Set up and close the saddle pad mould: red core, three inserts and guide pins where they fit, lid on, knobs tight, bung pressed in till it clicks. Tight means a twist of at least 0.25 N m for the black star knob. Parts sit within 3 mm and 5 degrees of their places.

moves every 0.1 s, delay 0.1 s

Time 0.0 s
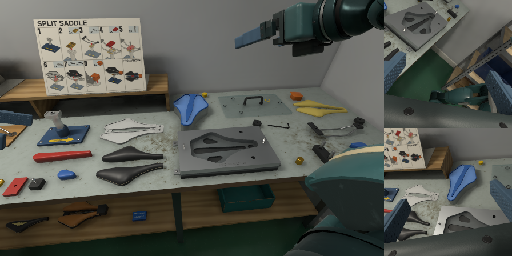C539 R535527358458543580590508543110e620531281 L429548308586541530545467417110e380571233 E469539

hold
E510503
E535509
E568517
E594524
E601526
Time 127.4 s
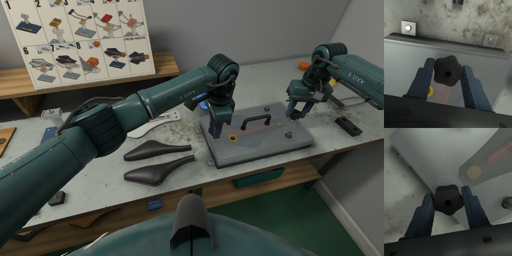C547 R590612370500600500403500524036e603555296 L515613352500600500493500600037e454564309 E500547

R500500500500551500500 L500500500500547500500
R500500500500555500500 L500500500500551500500
R500500500500556500500 L500500500500552501500
R500500500499556500500 L500500500500552501500
R500500500499557500500 L500500500500552500500
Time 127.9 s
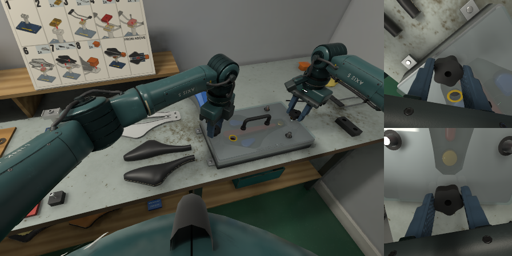C547 R590612370500600500468500595036e603556296 L516613352500600500575500566037e453560310 E500547

R500500500499557500500e497506500 L500500500500552500500
R500500500499556500500 L500500500500552501500
R500500500499556500500 L500500500500552501500
R500500500499557500500 L500500500500552501500
R500500500499557500500 L500500500501553500500
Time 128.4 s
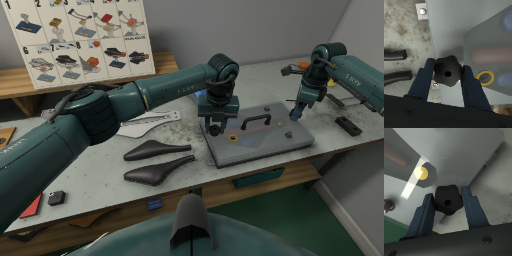C547 R590612370501600500566500575036e602558296 L516613352500600500597500475037e453557311 E500547

R500500500500556501500 L500500500501552500500
R500500500500556501500 L500501500500552501500e500499499
R500500500499556501500 L500501500500552501500
R500500500500556501500 L500501500501552501500
R500500500500556501500 L500501500501552501500
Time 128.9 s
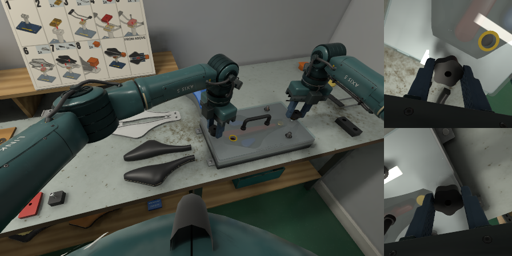C547 R590612370500600500598500481036e601560296 L516613352500600500535500406037e452556312 E500547

R500500500500557501500 L500501500501553500500
R500500500500557501500 L500501500501552500500
R500500500500556501500 L500501500501552500500
R500500500500556501500e497508499 L500501500501552500500
R500500500500556501500 L500501500501552500500
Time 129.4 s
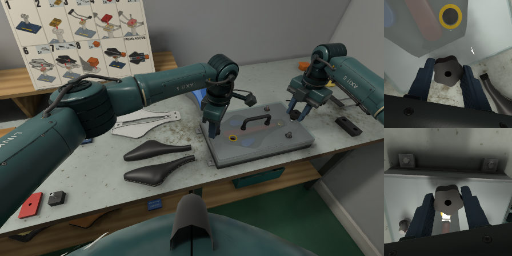C547 R590613370500600500533500406036e600562296 L515613352500600499442500418037e452553312 E500547

R500500500500556500500 L500501500501552500500
R500500500501556500500 L500501500501552500500
R500500500501556500500 L500501500501552500500
R500500500500557500500 L500501500501553500500
R500500501500555500500 L500501500500551500500
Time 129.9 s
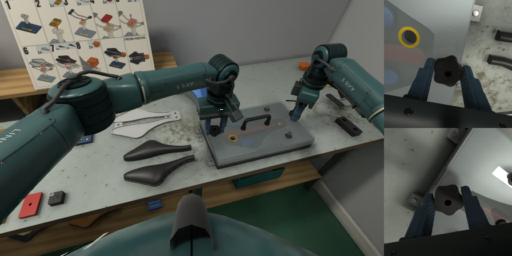C547 R590613370500600500435500424036e599565296 L516613352500600500400500501037e452552312 E500547

R500499501500547500500 L500501500500543500500
R500499501501534500511 L500501500500532500511
R500499500501507500500 L499501500500507500500
R500499500500479500500 L500501500500481500500
R500500500500459500500 L500500500500462500500e500505499
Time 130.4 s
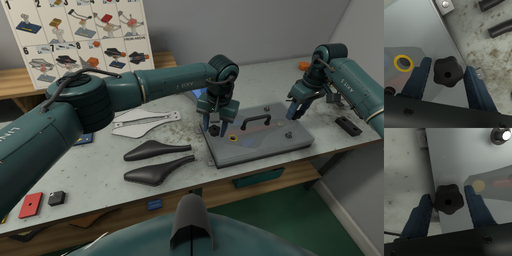C547 R590612370500600501413500450047e599566296 L515613352500600500406500533048e452551313 E500547

R500501500500449500500 L500499500500453500500
R500500500500445500500 L500500500500449500500
R500500500500443500500 L500500500500449500500
R500500500500443500500 L500500500500449499500
R500500500500444500500 L500500500501449499500
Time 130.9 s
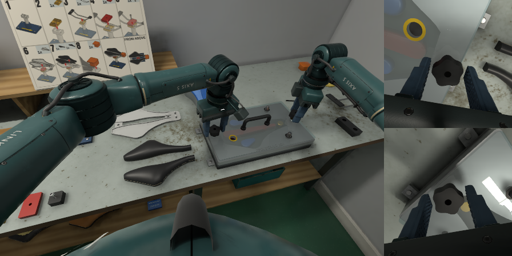C547 R590613370499600500495500400047e600563296 L515613352500600500416500445048e452553312 E500547

R500500500501444500500 L500500500500449500500
R500500500501444500500 L500500500500449500500
R500500500500444500500 L500500501500448500500
R500500500500444500500 L500500500500449500500
R500500500500444500500 L500500500500449500500e502506499
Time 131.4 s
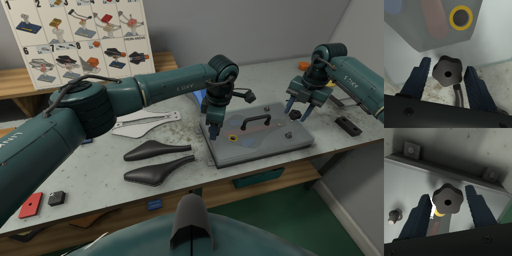C547 R590613370499600499584500445047e601560296 L515613352500600500496500400048e452554312 E500547

R500500500501444500500 L500500500500449500500
R500500500501443500500 L500500500500448500500
R500500499500444500500 L500499500500449500500
R500500500500444500500 L500500500500449500500
R500500500500444500500 L500500500500449500500
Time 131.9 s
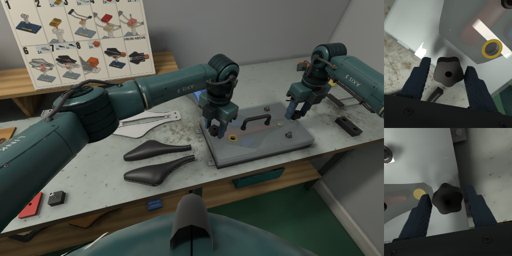C547 R590612370500600499589500545047e602558296 L515613352500600500579500439048e453557311 E500547

R500500500500444500500 L501500500500449500500
R500500500500444500500 L501500500501449500500
R500500500500443500500 L500500499500448500500e499508497
R500500500500444500500 L499500500500449500500
R500500500501444500500 L500500500500449500500
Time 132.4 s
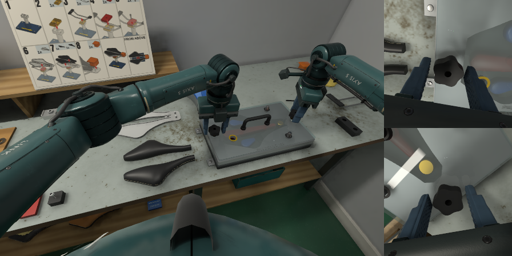C547 R590612370501600500506500600047e602557296 L515613352500600500595500530048e453559311 E500547

R500500500500444500500 L501500500500449500500
R500501500500444500500 L500500500500449500500
R499500500500444500500 L500500500500449500500
R500500500500444500500 L500500500500449500500
R500500500500445500500 L500500500500450500500
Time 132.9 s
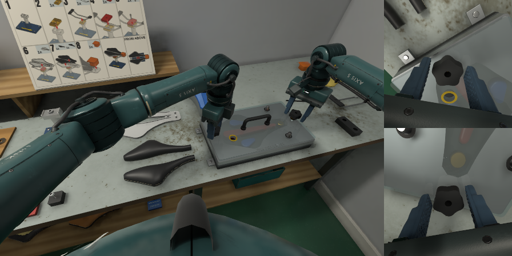C547 R590612370501600501417500555047e603555296 L516613352500600500531500595048e454562310 E500547

R500500500500453500500 L500500500500457500500
R500500500500464500500 L500500500500467500500
R500500500500480500500 L500500500500482500500
R500500500500493500500
L500500500
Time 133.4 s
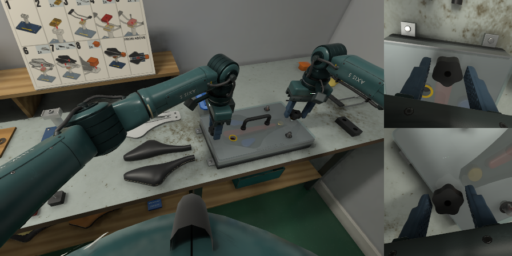C547 R590612370500600501400500504047e604554296 L515613352500600500482500598048e455563309 E500547

L500500500500500500500
hold
R500500500500502500460 L500500500500502500460
R500500500500514500460 L500500500500514500460
R500500500500529500460 L500500500500527500460
R500501500499543500490e497506500 L500500500500540500462
R500501500499553500490 L500500500500550500500
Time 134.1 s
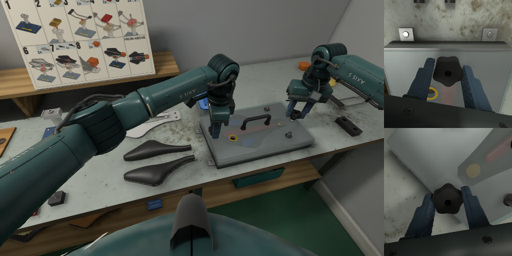C547 R590612370501600501405500532036e603555296 L515613352500600500510500600037e454562310 E500547

R500501500500557500490 L500500500500554500500
R500500500500558500500 L500500500500554500500
R500500500500558500500 L500501500500555500500
R500500500500558500500 L500501500500555500500e498498500
R500500500500558500500 L500501501500554500500
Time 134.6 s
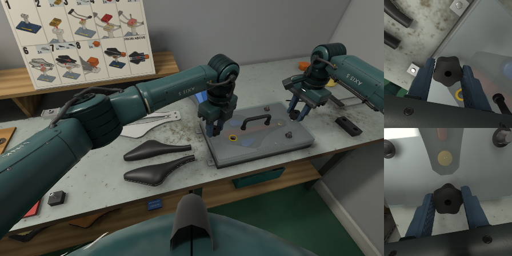C547 R590612370501600500482500598036e602557296 L516613351500600500589500546037e453559311 E500547

R500500500500558500500 L500501501500555500500
R500500500500558500500 L500501501500555500500
R500500500500558500500 L500501501500554500500
R500500500500558501500 L500501501501554500500
R500500500500558501500 L500501501501555500500
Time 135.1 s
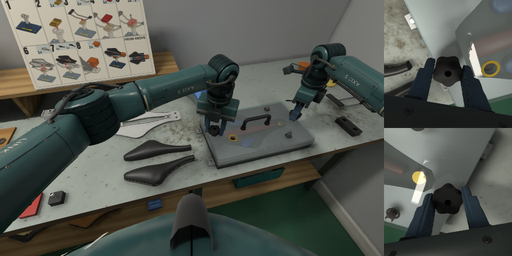C547 R590613370501600500578500563036e602559296 L515613352500600500586500449037e453557311 E500547

R500500500500558500500 L500501501500555500500
R500500500500558500500 L500501500500554500500
R500500500500558501500 L500501500501555500500
R500500500500558501500 L500501500500555500500
R500500500500558501500 L500501500500555500500
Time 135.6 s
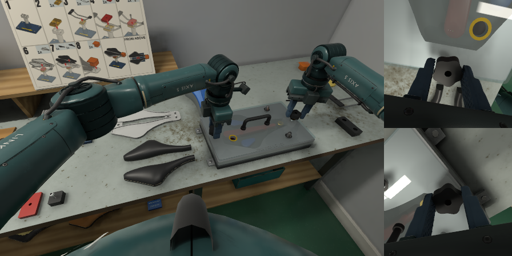C547 R590613370500600500592500461036e601560296 L515613352500600500501500400037e452554312 E500547

R500500500500558501500e497508499 L500501500501554500500
R500500500500558501500 L500501500501554500500
R500500500500558501500 L500501500501555500500
R500500500500558501500 L500501500501555500500e501501501
R500500500500558500500 L500501500501555500500
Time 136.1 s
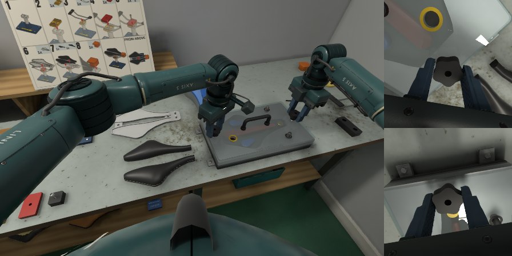C547 R590613370500600500510500400036e600564296 L515613352500600500416500446037e452553312 E500547

R500500500500558500500 L500501500501555500500
R500500500500558500500 L500501500500554500500
R500500500500558500500 L500501500500554500500
R500500500500555500500 L499501500500552500500
R500500501500540500500 L499501500500538500500
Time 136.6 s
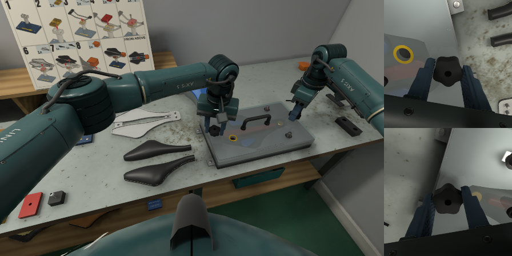C547 R590613370500600500417500444036e598566296 L516613352500600500409500542037e452551313 E500547

R500499501500524500500e491511500 L499501500500523500500
R500498502501516500500e480522502 L499501500500516500500
R501498502501515500500e471527504 L499501500500514500500
R501499501501506500511e476519505 L499501500500505500511
R501499501501487500500 L499501500500487500500
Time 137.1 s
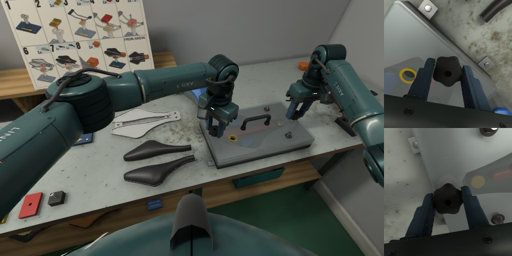C547 R589613370500600500402500482036e589576297 L516613352500600500432500574037e452551313 E500547

R500499501500467500500e508493499 L500501500500469500500
R500500500500452500500e516488498 L501500500500455500500
R500500500500445500500 L500499500500448500500
R500501499500443500500 L500499500501446500500
R499500500500442500500 L500500500501445500500
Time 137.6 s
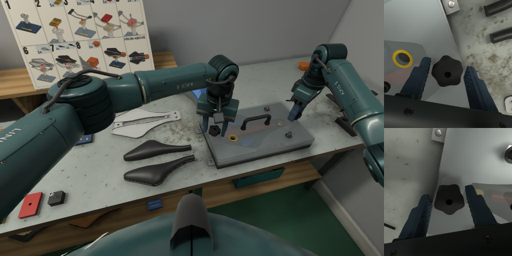C547 R590613370500600500440500420047e594571296 L515613352500600500401500512048e452552312 E500547

R500500500500442500500 L500500500500445499500
R500500500500442500500 L500500500500446499500
R500500500500442500500 L500500500500445500500e500507498
R500500500500442500500 L500500500500445500500
R499500500500442500500 L500500500500445500500
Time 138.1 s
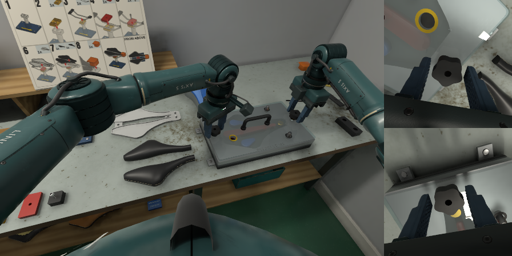C547 R590613370500600499542500409047e597567296 L515613352500600500437500422048e452554312 E500547

R500500500501442500500 L500500500500446500500
R500500500500442500500 L500500500500446499500
R500500500500442500500 L500500500500445499500
R499500500500443500500 L500500500500445500500
R500500499500442500500e502498499 L500500500500446500500
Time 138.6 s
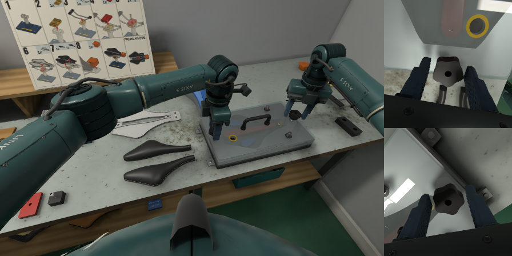C547 R590613370500600499600500494047e599564296 L515613352500600500533500406048e452556312 E500547

R501500500500442500500 L501500500500446500500
R500501500500442500500 L500500500500445500500
R500500500500443500500 L500500500500446500500
R500500500500442500500 L500500500500446500500
R500500500500442500500 L500500500500446500500
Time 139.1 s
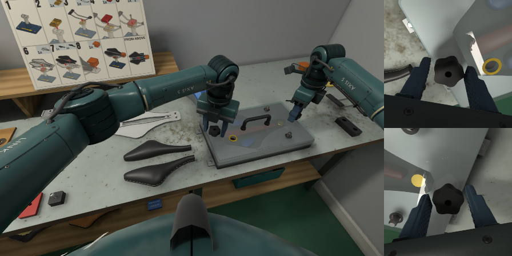C547 R590613370501600500553500585047e600562296 L515613352500600500598500478048e453558311 E500547

R500500500500442500500 L500500500500445500500e502508498
R500500500500442500500 L500500500500445500500
R500500500500442500500 L501501499500446500500
R500499500500442500500 L501500500500446500500
R500500500500442500500 L500500500500445500500
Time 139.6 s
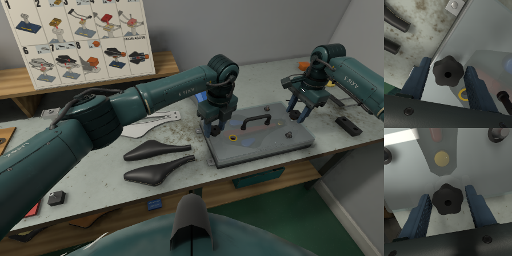C547 R590613370501600500450500587047e602559296 L516613352500600500570500571048e454561310 E500547

R500500500500443500500 L499500500500445500500
R500500500500447500500 L500500500500449500500
R500500500500455500500 L500500500500458500500
R500500500500469500500 L500500500500471500500
R500500500500485500500 L500500500500486500500
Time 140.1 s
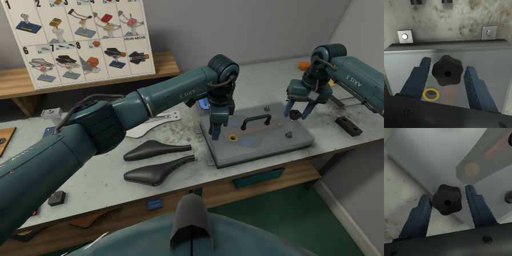C547 R590613370500600501401500511047e603558296 L515613352500600500489500599048e454563309 E500547

hold
hold
R500500500500515500460e498504501 L500500500500514500460
R500500500500530500460 L500500500500529500460
R500501500500544500460 L500500500500542500460
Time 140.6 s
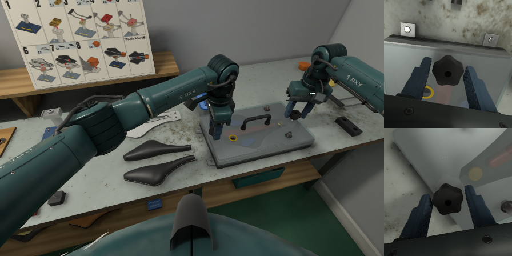C547 R590613370500600501402500518037e602559296 L516613352500600500496500600037e454562309 E500547

R500500500500553500500 L499500500500550500500
R500500500500557500500 L499500500500553500500
R500500500500558501500 L499500500500554500500e499498501
R500500500500558501500 L499501501500554500500
R500500500500558501500 L499501501500555500500
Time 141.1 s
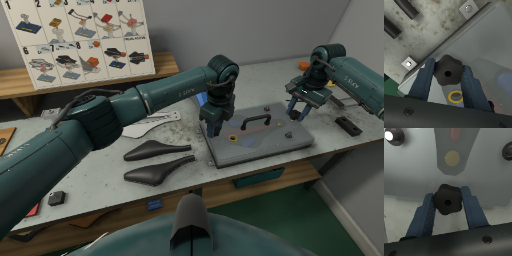C547 R590613370501600500461500592035e601560296 L516613351500600500578500563036e453560310 E500547

R500500500500558501500 L499501501500555500500
R500500500500558501500e497507500 L500501501500554500500
R500500500500558501500 L500501501501554500500
R500500500500558501500 L500501501501555500500
R500500500500558501500 L500501501501555500500
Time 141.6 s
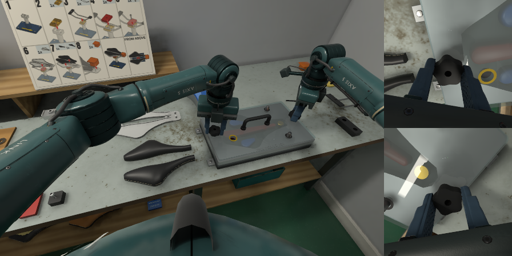C547 R590613370501600500563500578035e600563296 L516613351500600500595500467036e453557311 E500547

R500500500500558501500 L500501501501555500500
R500500500500558501500 L500501501501555500500
R500500500500558501500 L500501501501554500500
R500500500500558501500 L500501501501554500500
R500500500500558501500e496508499 L500501500501555500500
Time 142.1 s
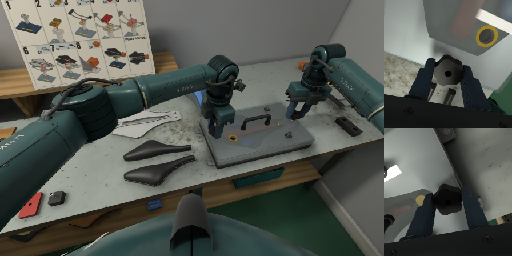C547 R590613370500600499598500482035e598565296 L515613352500600500522500402036e452555312 E500547

R500500500501558501500 L500501500501555500500
R500500500501558501500 L500501500501554500500
R500500500501558501500 L500501500501554500500
R500500501501558500500 L500501500501555500500
R500500501501558500500 L500501500501555500500
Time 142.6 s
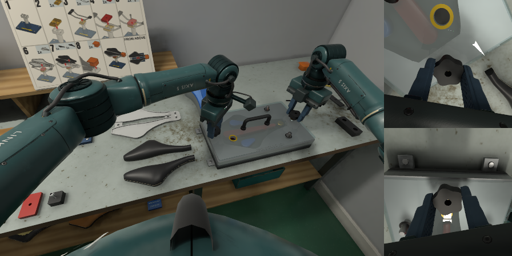C547 R590613370500600499531499405035e596568296 L515613352500600500429500430036e452553312 E500547

R500500501501558500500 L500501500500555500500
R501500501501558500500e494509499 L500501500500555500500
R501500501501558500500 L500501500500555500500
R501500501501558500500 L500501500500555500500
R501499501501555500500 L499501500500552500500
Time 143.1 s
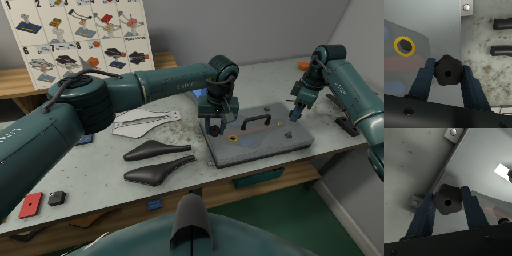C547 R590613370500600500431500428035e593572296 L516613352500600500403500524036e453551313 E500547

R501499501501542500500 L499501500500540500500
R501499501501529500500 L499501500500527500500
R501499502501522500512e488509502 L499501500500520500512
R501499501501509500500e484512502 L499501500500505500500
R501499501501492500500e496503500 L500501500500484500500e499505499
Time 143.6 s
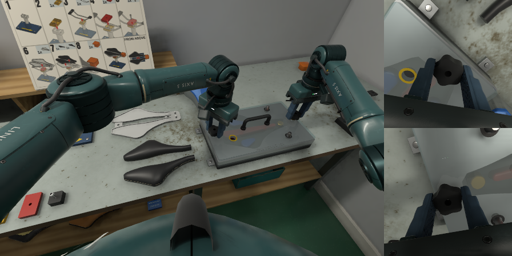C547 R590613370500600501402500482040e588576297 L515614352500600500432500573044e452550313 E500547

R500501500500476500500 L501500499500464500500
R500500500500467499500e512491498 L501500499500451500500
R499500500500463499500 L500499500500445499500
R500500500500462500500 L500500500500444499500
R500501499500461500500 L500500501500443500500
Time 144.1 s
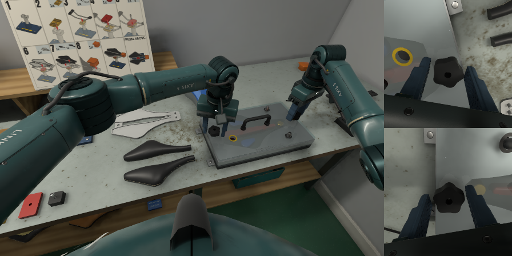C547 R590613370500600501423501436047e593573296 L515614352501600500400501504048e452553312 E500547

R500500500500462500500 L500500500500443500500
R499500500500462500500 L500500500500443500500
R500500500500462500500 L500500500500444500500
R500500500500462500500 L500500500500444500500
R500500500500462500500 L500500500500443500500
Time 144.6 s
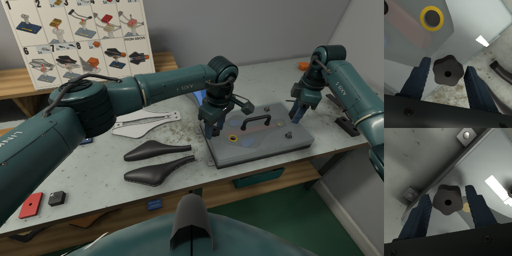C547 R590614370500600500484500401047e595570296 L515614352500600500447500415048e452554312 E500547

R500500500500462500500 L500500500500443500500
R500500500500462500500 L500500500500443500500e500508498
R500500500500462500500 L500500500500443500500
R500500500500462500500 L500500500500443500500
R500500500500462500500 L501499500501443500500
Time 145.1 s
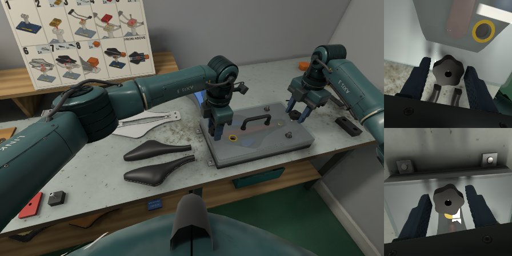C547 R590613370500600500552500415047e597567296 L515614352500600500548500412048e453556311 E500547

R500500500500462500500 L500500500500444500500
R500500500500461500500 L500500500500444500500
R500500500500462500500 L500500500500443500500
R500500500500466500500 L501500499500449500500
R500500500500472500500 L500500500500458500500
